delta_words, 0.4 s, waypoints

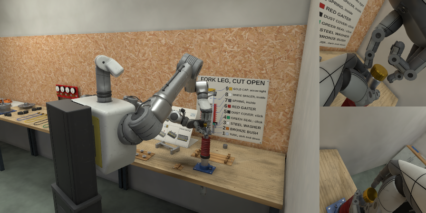R 279 443 1273, 0 100 0, 3 0 -100, 24, tips 14 23 134, 16 79 136, 7 47 78, -11 44 70. L 286 500 1258, 46 41 -79, -86 0 -51, 1, tips 16 -38 133, 18 -61 135, 7 -49 67, -11 -47 61. Base. Camera 741, 0 26 97, 100 0 0

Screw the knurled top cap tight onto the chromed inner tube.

R right 1 up 1 ccw 40 close 1t500500500i500499500m500500502r500500500 L left 1 away 1 tipaway 0 close 1t499495499i501507498m500501501r500500501 B500499500
